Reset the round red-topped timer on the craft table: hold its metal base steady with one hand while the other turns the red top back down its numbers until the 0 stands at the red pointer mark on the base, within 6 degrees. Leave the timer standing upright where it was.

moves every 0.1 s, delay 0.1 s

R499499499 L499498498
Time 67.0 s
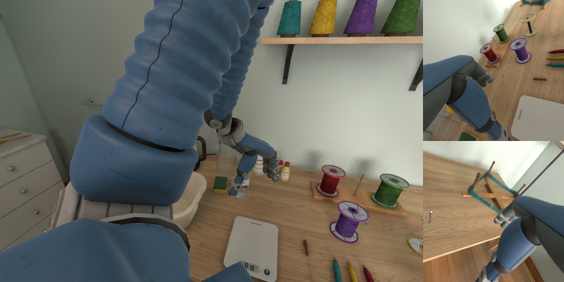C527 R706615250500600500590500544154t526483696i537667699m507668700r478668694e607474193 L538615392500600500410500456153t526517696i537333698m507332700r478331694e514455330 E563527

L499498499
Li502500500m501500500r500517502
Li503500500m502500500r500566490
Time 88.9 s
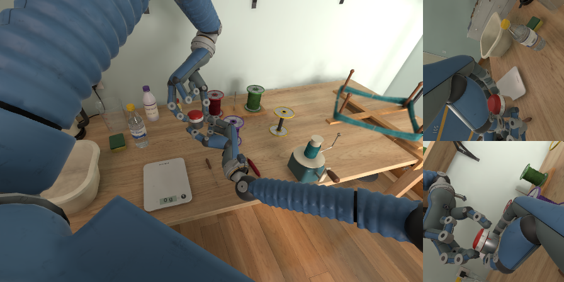C542 R486618405413487548548500588033t526533698i527614700m511572601r481569590e605589285 L482606407525586455588500548065t525474698i541383700m512383700r481432591e471493360 E530542

Lt501499500r501504511
Lt501497500r501501508
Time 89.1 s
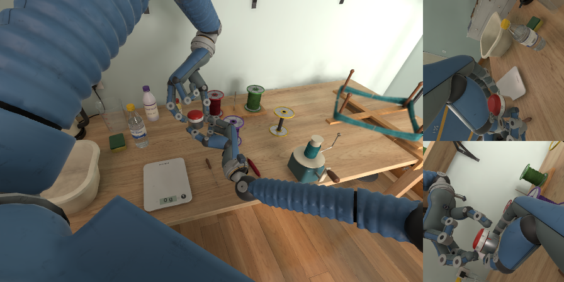C542 R486618405413486548548500588033t526533698i527614700m511572601r481569590e605589285 L482606407525586455587500548072t526476698i541378700m511378700r481434598e471493360 E530542

L500498498500501500500r500500506
L501498498500504500500
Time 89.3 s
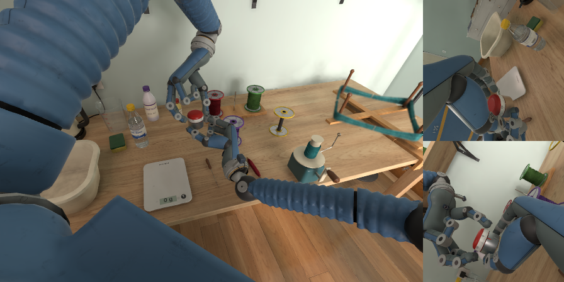C542 R486618405413486548548500588033t526533698i527614700m511572601r481569590e604589285 L482606407525586455587500548071t526474698i541378700m511377700r482435604e471493360 E530542

L502498499500508500500
L503498499500513500500r500500501
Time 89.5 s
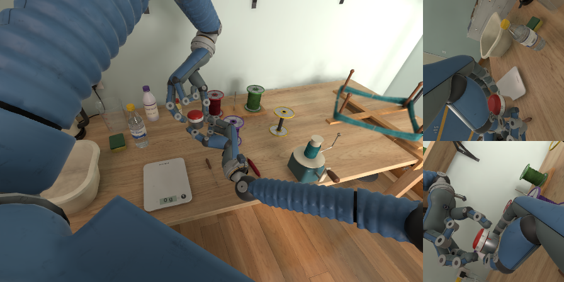C542 R486618405413486548548500588033t526533698i527614700m511572601r481569590e605589285 L482606407524585454588500547070t527474698i541378700m511377700r482435606e472493359 E530542

L503498499501517500500
L503498499501521500500
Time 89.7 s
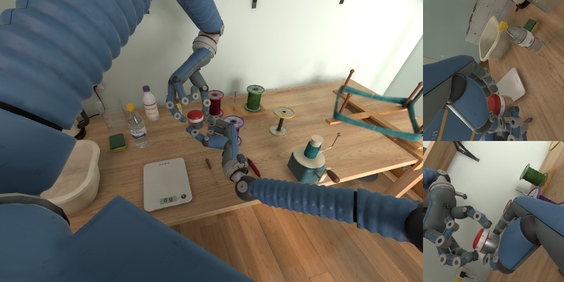C542 R486618405413486548548500588033t526533698i527614700m511572601r481569590e605589285 L483606407521585452592500540070t527474698i541378700m511377700r482435606e474493358 E530542

L504498499501523500500
L504498499501524501500
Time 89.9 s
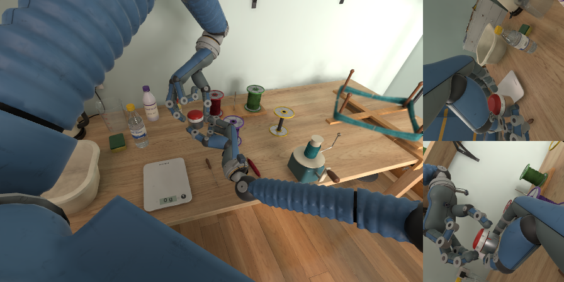C542 R486618405413486548548500588033t526533698i527614700m511572601r481569590e604589285 L483606407516585450596499529070t527474698i541378700m511377700r482435606e477492357 E530542

L504498499501524501500
L504498499501524501500e517500491
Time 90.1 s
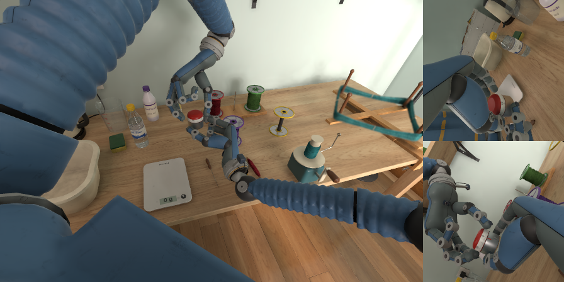C542 R486618405413486548548500588033t526533698i527614700m511572601r481569590e604589285 L483606407509585449599499515070t527474698i541378700m511377700r482435606e480491354 E530542

L504498499501524500500
L504498498501524500500
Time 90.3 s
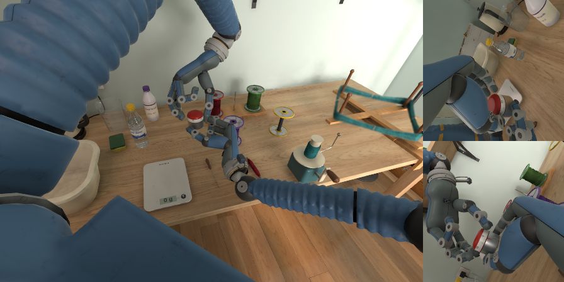C542 R486618405413486548548500588033t526533698i527614700m511572601r481569590e604589285 L483606407501586448600500502070t527474698i541378700m511377700r482435606e482489352 E530542

L504497498501524500500
L505497497501524501500
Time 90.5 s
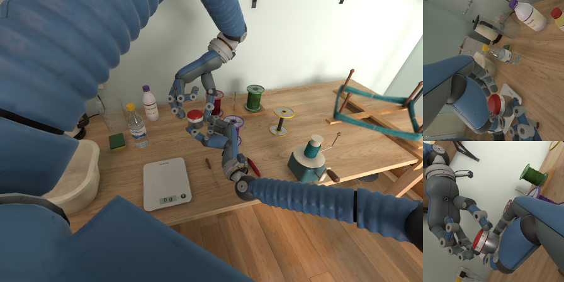C542 R486618405413486548548500588033t526533698i527614700m511572601r481569590e604589285 L483605407494586449599499488070t527474698i541378700m511377700r482435606e484486349 E530542

L504497497501524501500
L504498497501523501500
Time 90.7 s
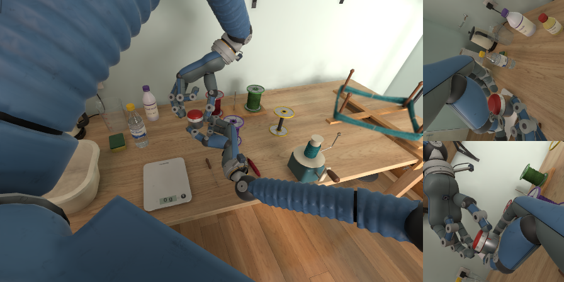C542 R486618405413486548548500588033t526533698i527614700m511572601r481569590e604589285 L483605407487586450597499474070t527474698i541378700m511377700r482435606e486483346 E530542

L503498497501523500500e508490488
L504498497501523500500
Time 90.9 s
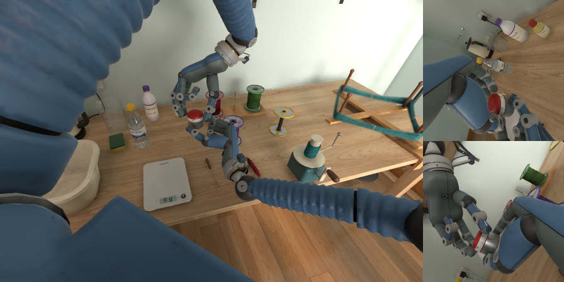C542 R486618405413486548548500588033t526533698i527614700m511572601r481569590e604589285 L483605407480586452592500461070t527474698i541378700m511377700r482435606e488480343 E530542

L504498497501524500500
L504497497501524500500
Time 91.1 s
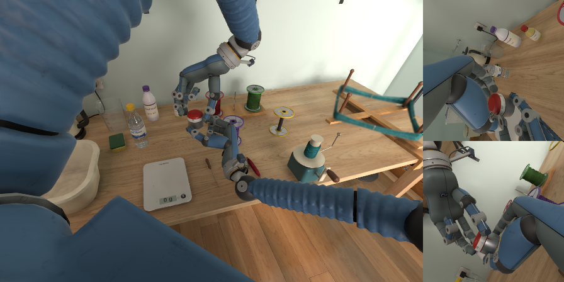C542 R486618405413486548548500588033t526533698i527614700m511572601r481569590e604589285 L483606407474586455586500450070t527474698i541378700m511377700r482435606e488477340 E530542

L504497496501524500500
L504497496501523500500e503487485
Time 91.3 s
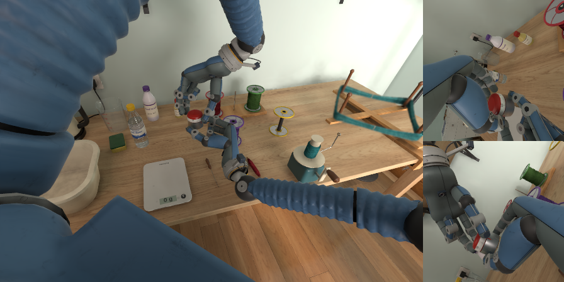C542 R486618405413486548548500588033t526533698i527614700m511572601r481569590e604589285 L484606407468586460578500438070t527474698i541378700m511377700r482435606e489474336 E530542

L503498495500523500500
L503498495500523500500
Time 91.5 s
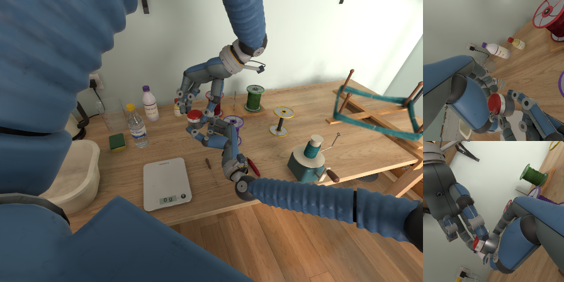C542 R486618405413486548548500588033t526533698i527614700m511572601r481569590e604589285 L484605407463586465569500428070t527474698i541378700m511377700r482435606e489471333 E530542

L502498496500524500500
L503498495501524500500
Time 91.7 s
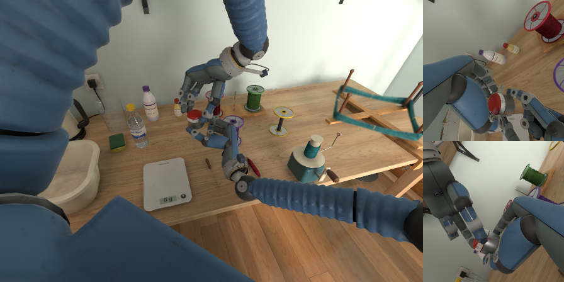C542 R486618405413486548548500588033t526533698i527614700m511572601r481569590e604589285 L484606407458586469559500419070t527474698i541378700m511377700r482435606e490468329 E530542

L502497495501524500500e500487484
Rt502529494 L502497495501523500500
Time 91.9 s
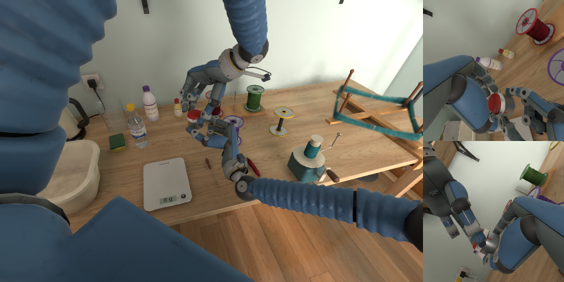C542 R486618405413486548548500588033t526533698i527614700m511572601r481569590e604589285 L484606407454586476547500412070t527474698i541378700m511377700r482435606e490465325 E530542

L502497495501523500500
L502498495500523499500
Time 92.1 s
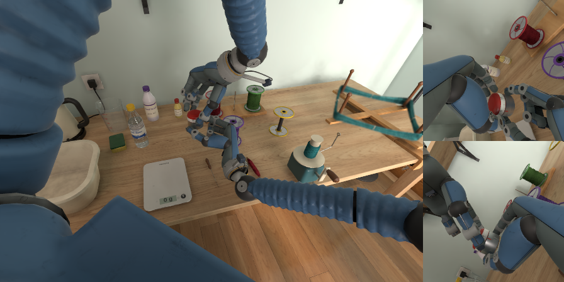C542 R486618405413486548548500588033t526533698i527614700m511572601r481569590e604589285 L484605407451586482535501406070t527474698i541378700m511377700r482435606e490462322 E530542

L502498495500523500500
L501498495500522500500e501491485
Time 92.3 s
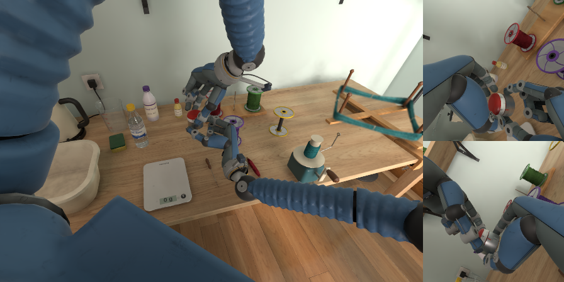C542 R486618405413486548548500588034t526533698i527614700m511572601r481569590e604589285 L484605407450586489522500402070t527474698i541378700m511377700r482435606e490460318 E530542

L500498495501520500500e501493488
L500498495500516500500e497495494
